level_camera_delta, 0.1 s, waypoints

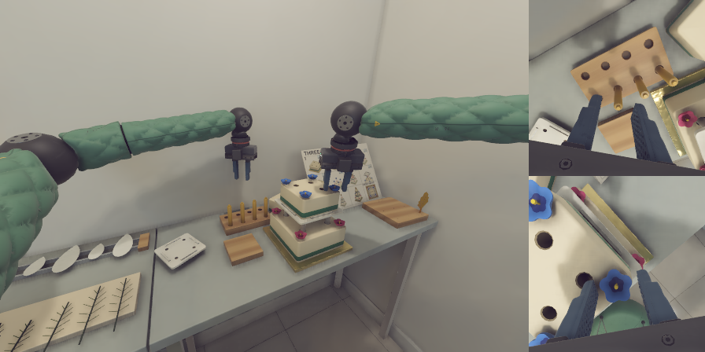R 219 244 559, 1 98 17, 100 0 -9, 44. L -86 265 707, 0 100 0, 97 0 -26, 34. Base. Head 4 20. Camera 466, 0 35 94, 100 0 0

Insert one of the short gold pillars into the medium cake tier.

R500490500499499500500 L510505500500501500500 B500500500 E498501
